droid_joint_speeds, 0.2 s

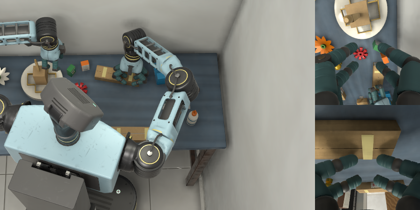R joints 87 12 -116 69 -65 80 -47, 439 -66 813, -38 -5 -92, 14 -99 0, 24, tips 19 -20 108, 19 20 107, -19 17 107, -19 -17 107. L joints 93 62 -93 127 -89 89 73, 380 201 951, 0 0 -100, 99 13 0, 31, tips 19 24 131, 19 -23 131, -19 -24 131, -19 23 131. Torso joints 683. Base. Camera -336 -277 2667, 36 4 -93, 29 -96 7

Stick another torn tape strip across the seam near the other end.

[0.00, 0.00, 0.00, 0.00, 0.00, 0.00, 0.00, 0.79, 0.000, 0.000, 0.000, 0.000, 0.003, 0.005, 0.000, 0.008, 0.005, 0.000, -0.008, 0.005, 0.00, 0.00, 0.00, 0.00, 0.00, 0.00, 0.00, 0.72, 0.000, 0.000, 0.000, 0.000, 0.000, 0.000, 0.000, 0.000, 0.000, 0.000, 0.000, 0.000, 0.000, 0.000, 0.000, 0.00]
